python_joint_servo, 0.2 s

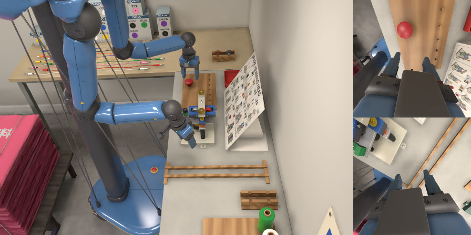R joints 0 -20 114 10 -83 -43, 353 -177 153, 19 18 -97, 68 -74 0, 60. L joints 20 -10 101 0 -91 53, 351 314 119, 0 0 -100, 96 -29 0, 62. Torso joints 834. Base. Camera 453 -1087 1175, -10 71 -69, 99 6 -9
right.servo_j([0.002, -0.347, 1.984, 0.180, -1.445, -0.752])
right.gripper.move(0.060)
left.servo_j([0.350, -0.182, 1.768, 0.003, -1.590, 0.927])
left.gripper.move(0.062)
torso.move(0.834)
base.move(0.000, 0.000, 0.000)

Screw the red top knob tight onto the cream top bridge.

left.servo_j([0.421, -0.171, 1.721, -0.001, -1.552, 1.151])
